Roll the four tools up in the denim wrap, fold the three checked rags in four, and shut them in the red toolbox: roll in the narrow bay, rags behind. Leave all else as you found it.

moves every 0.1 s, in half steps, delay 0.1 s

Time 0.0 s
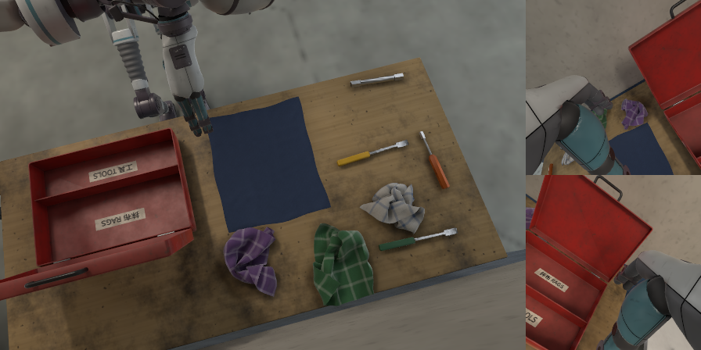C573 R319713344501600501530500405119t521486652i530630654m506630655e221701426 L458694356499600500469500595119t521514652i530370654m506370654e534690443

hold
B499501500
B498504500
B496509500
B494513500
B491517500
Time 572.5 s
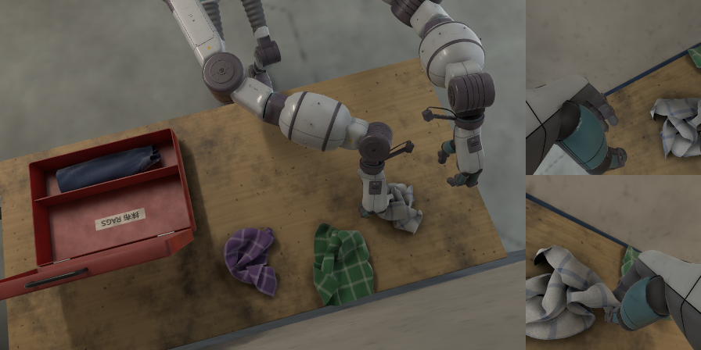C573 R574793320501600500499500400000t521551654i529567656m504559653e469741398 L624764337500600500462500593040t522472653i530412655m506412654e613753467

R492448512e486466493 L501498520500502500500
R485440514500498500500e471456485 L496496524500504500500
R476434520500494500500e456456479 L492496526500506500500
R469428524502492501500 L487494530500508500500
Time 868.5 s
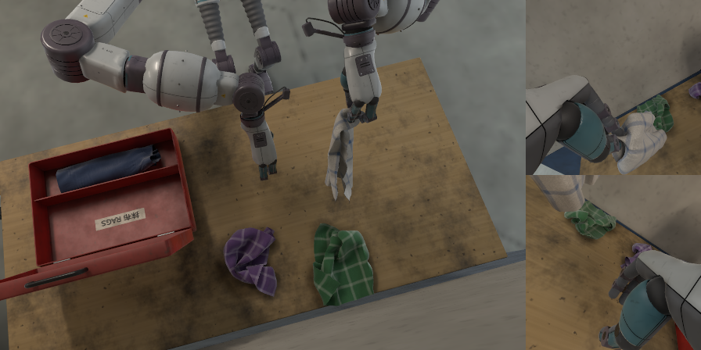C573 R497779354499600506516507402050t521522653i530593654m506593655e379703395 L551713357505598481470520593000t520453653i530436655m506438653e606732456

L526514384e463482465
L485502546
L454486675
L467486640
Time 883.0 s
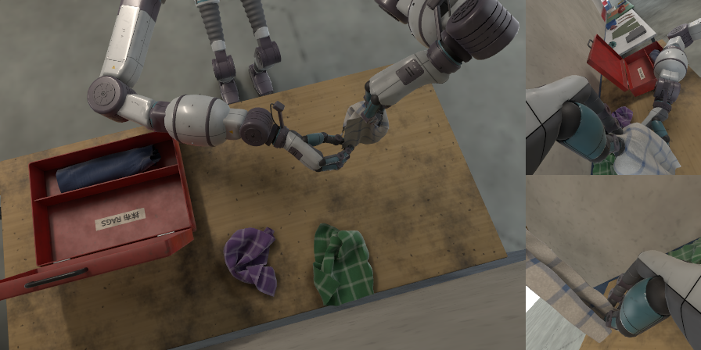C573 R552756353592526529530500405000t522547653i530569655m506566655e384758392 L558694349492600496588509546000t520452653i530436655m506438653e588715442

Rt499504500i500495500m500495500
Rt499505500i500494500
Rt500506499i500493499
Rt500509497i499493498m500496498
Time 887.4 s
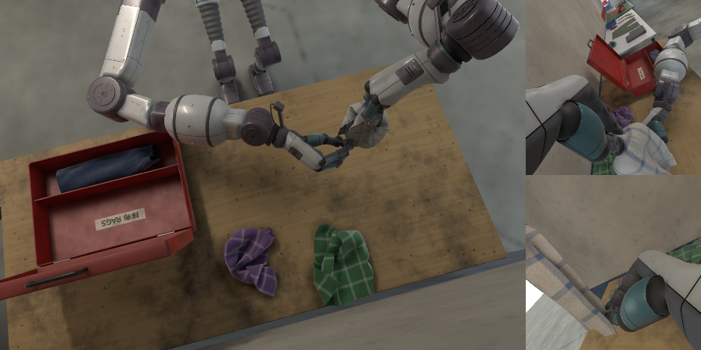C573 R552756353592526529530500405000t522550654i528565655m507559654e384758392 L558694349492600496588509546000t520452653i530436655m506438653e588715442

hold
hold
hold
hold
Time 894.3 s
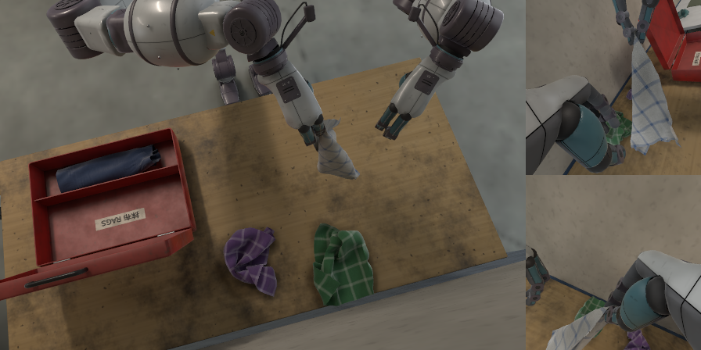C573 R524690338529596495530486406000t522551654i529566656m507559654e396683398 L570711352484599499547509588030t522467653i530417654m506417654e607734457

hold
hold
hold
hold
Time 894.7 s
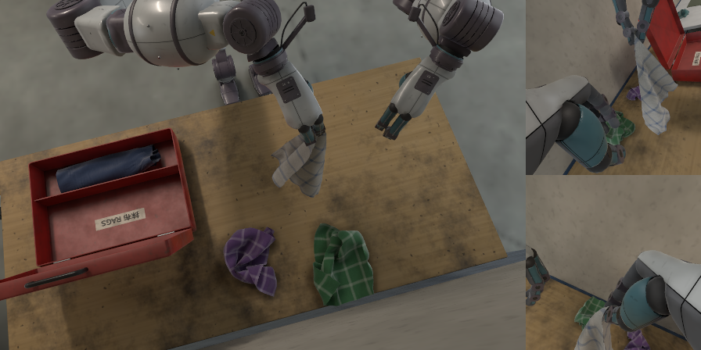C573 R524690338529596495530486406000t522551654i529566656m507559654e396683398 L570711352484599499547509588030t522467653i530417654m506417654e607734457

L502504501501498503500
L504508501501494506500
L511514502505490511500
L515520506509486516500
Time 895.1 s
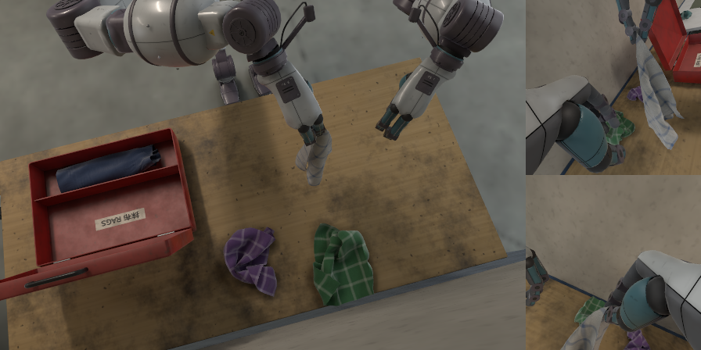C573 R524690338529596495530486406000t522551654i529566656m507559654e396683398 L570712352481598499544509589030t522467653i530417654m506417654e608735458

L520528506510482521500
L520532506510478524500
L522532508510478524500
L519532508510478524500
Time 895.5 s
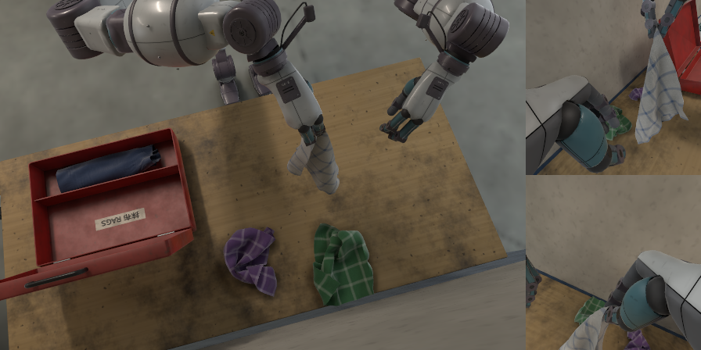C573 R524690338529596495530486406000t522551654i529566656m507559654e396683398 L574718354465594502528508596030t522467653i530417654m506417654e612742463

L519534508509478526500
L514534507508478527500
L508536506505480528500
L502538504505480528500e517548539
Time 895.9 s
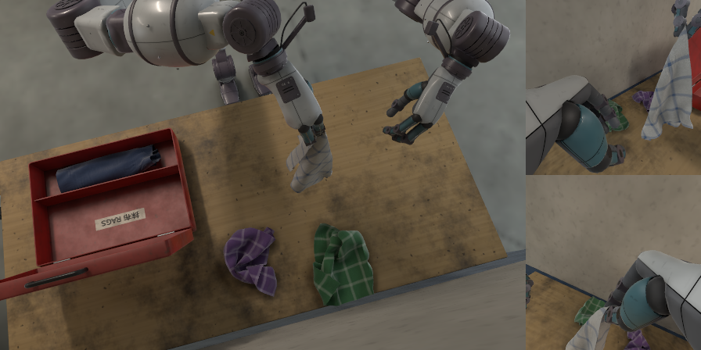C573 R524690338529596495530486406000t522551654i529566656m507559654e396683398 L576724355450587501514507599030t522467653i530417654m506417654e614749467

L498540503502480528500
L494540501500480529500
L492542502500482529500
L492542502501482530500
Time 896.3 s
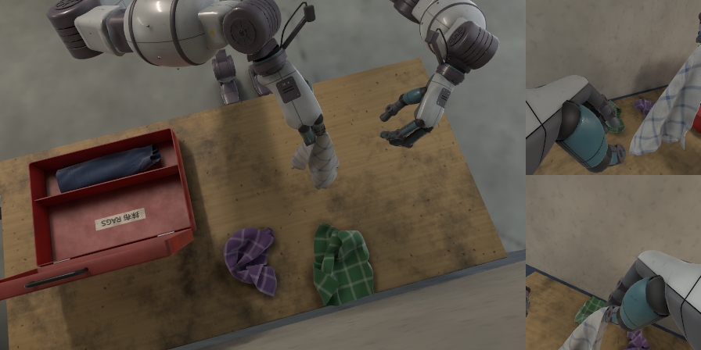C573 R524690338529596495530486406000t522551654i529566656m507559654e396683398 L575731355434575494498507600030t522467653i530417654m506417654e617760475

L492542502501482530500
L492542502498480530500
L490540500498480530500
L490542500500482529500
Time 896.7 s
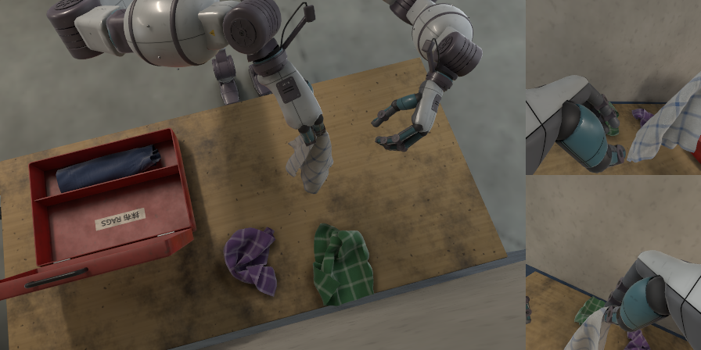C573 R524690338529596495530486406000t522551654i529566656m507559654e396683398 L573739355422560484483505598030t522467653i530417654m506417654e618772483

L492538502501484527500
L492534502500486524500
L494522501500490517500
L494516501500494510500
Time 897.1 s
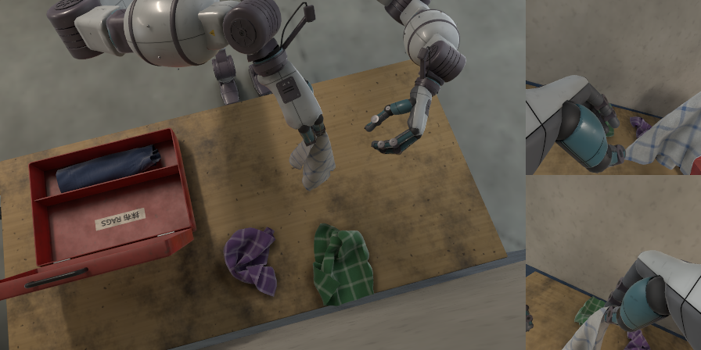C573 R524690338529596495530486406000t522551654i529566656m507559654e396683398 L570746355414545475472501596030t522467653i530417654m506417654e617782491

L497506501499496504500
hold
hold
hold
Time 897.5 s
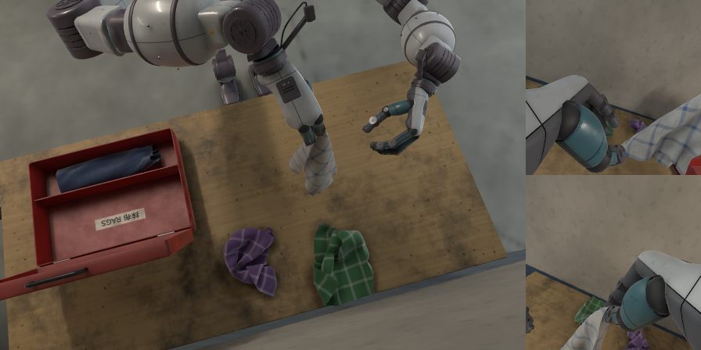C573 R524690338529596495530486406000t522551654i529566656m507559654e396683398 L570747355414542472470500595030t522467653i530417654m506417654e617785493

hold
hold
hold
hold
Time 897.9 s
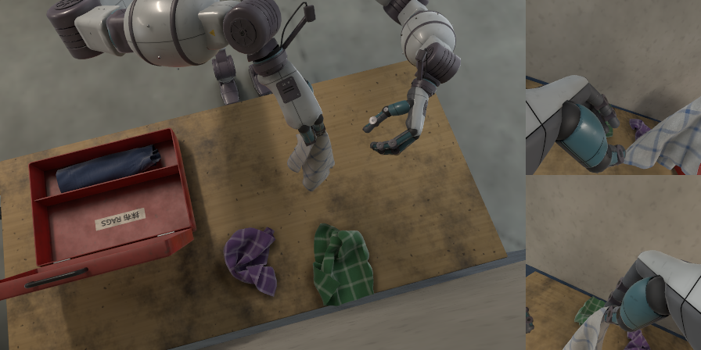C573 R524690338529596495530486406000t522551654i529566656m507559654e396683398 L570747355414542472470500595030t522467653i530417654m506417654e617785493

hold
hold
hold
hold
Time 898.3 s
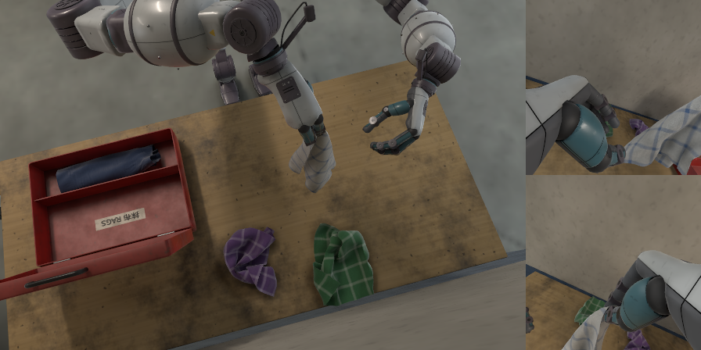C573 R524690338529596495530486406000t522551654i529566656m507559654e396683398 L570747355414542472470500595030t522467653i530417654m506417654e617785493

hold
hold
hold
hold
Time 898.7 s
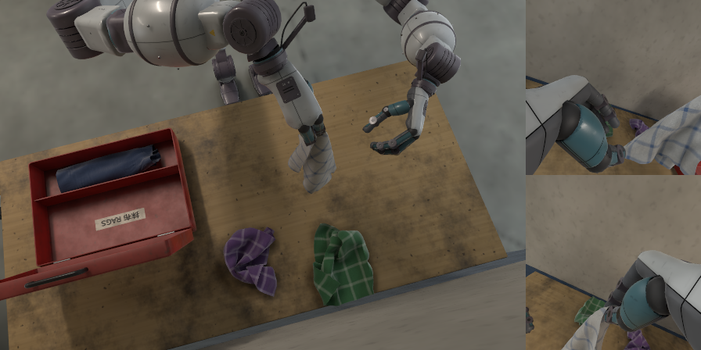C573 R524690338529596495530486406000t522551654i529566656m507559654e396683398 L570747355414542472470500595030t522467653i530417654m506417654e617785493

hold
hold
hold
hold
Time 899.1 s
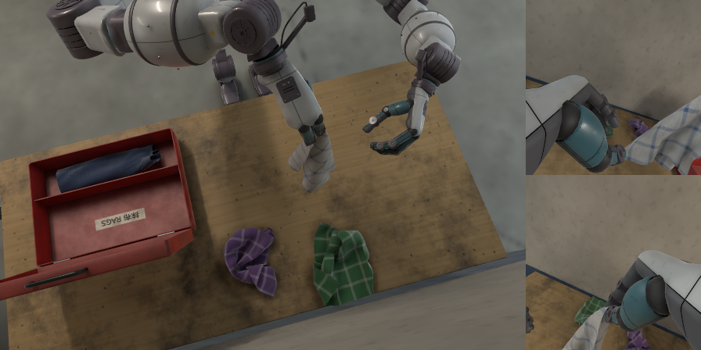C573 R524690338529596495530486406000t522551654i529566656m507559654e396683398 L570747355414542472470500595030t522467653i530417654m506417654e617785493

hold
hold
hold
hold
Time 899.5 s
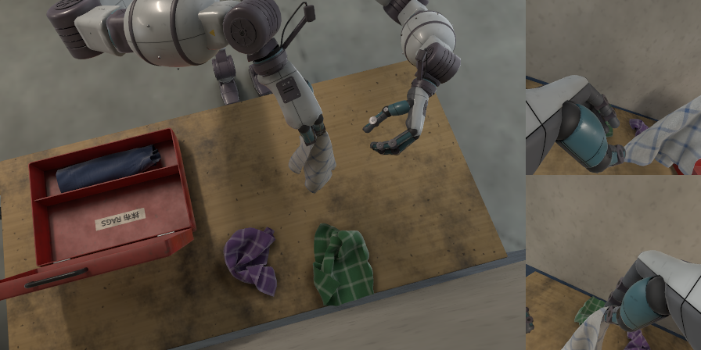C573 R524690338529596495530486406000t522551654i529566656m507559654e396683398 L570747355414542472470500595030t522467653i530417654m506417654e617785493

hold
hold
hold
hold
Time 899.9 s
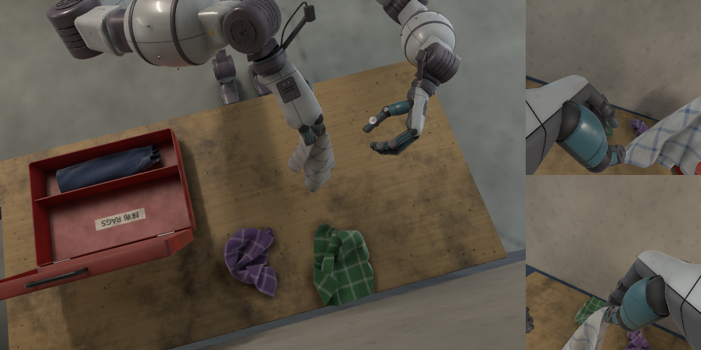C573 R524690338529596495530486406000t522551654i529566656m507559654e396683398 L570747355414542472470500595030t522467653i530417654m506417654e617785493

hold
hold
hold
hold
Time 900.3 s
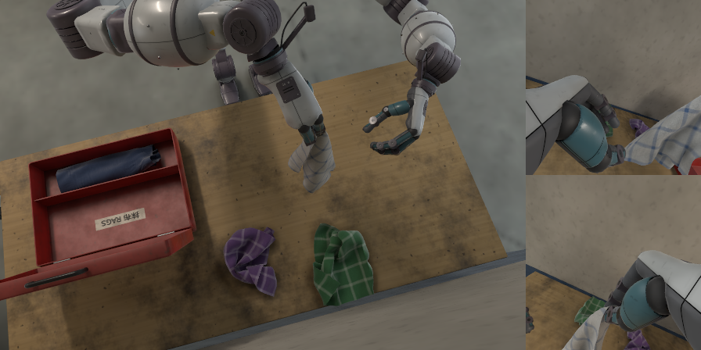C573 R524690338529596495530486406000t522551654i529566656m507559654e396683398 L570747355414542472470500595030t522467653i530417654m506417654e617785493

hold
hold
hold
hold
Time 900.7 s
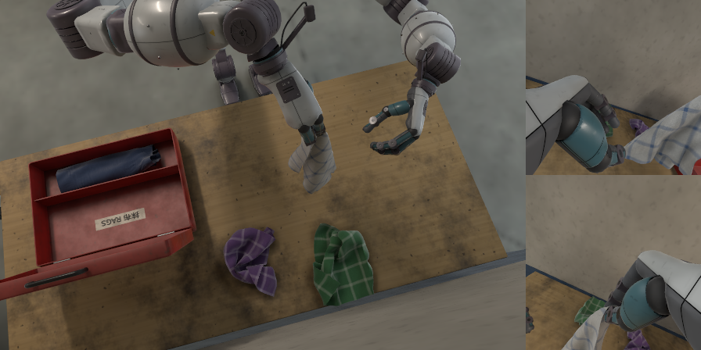C573 R524690338529596495530486406000t522551654i529566656m507559654e396683398 L570747355414542472470500595030t522467653i530417654m506417654e617785493

hold
hold
hold
hold
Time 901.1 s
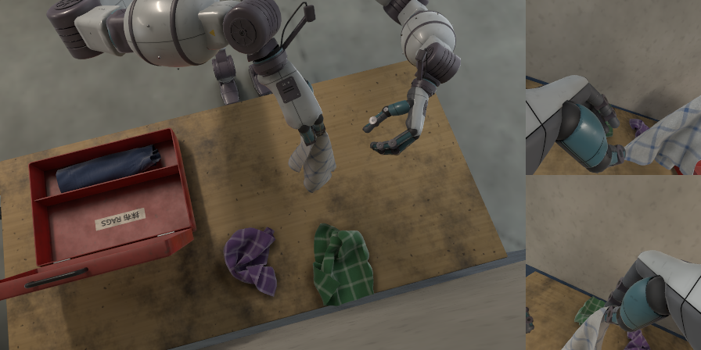C573 R524690338529596495530486406000t522551654i529566656m507559654e396683398 L570747355414542472470500595030t522467653i530417654m506417654e617785493

hold
hold
hold
hold
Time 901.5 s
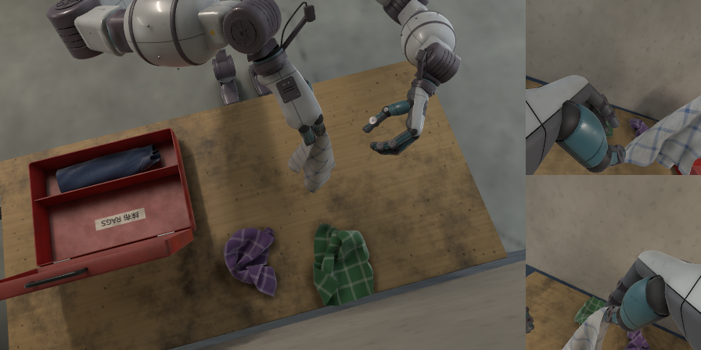C573 R524690338529596495530486406000t522551654i529566656m507559654e396683398 L570747355414542472470500595030t522467653i530417654m506417654e617785493

hold
hold
hold
hold
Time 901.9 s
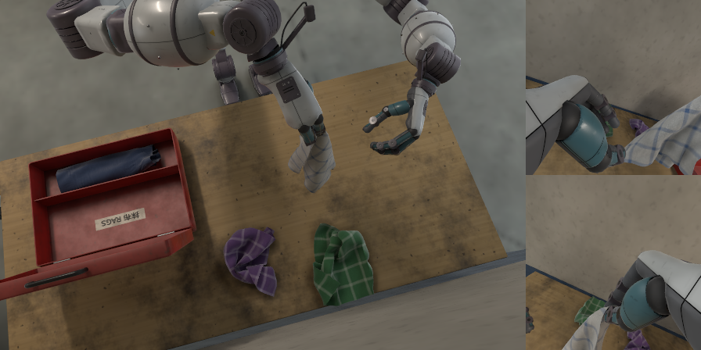C573 R524690338529596495530486406000t522551654i529566656m507559654e396683398 L570747355414542472470500595030t522467653i530417654m506417654e617785493

hold
hold
hold
hold
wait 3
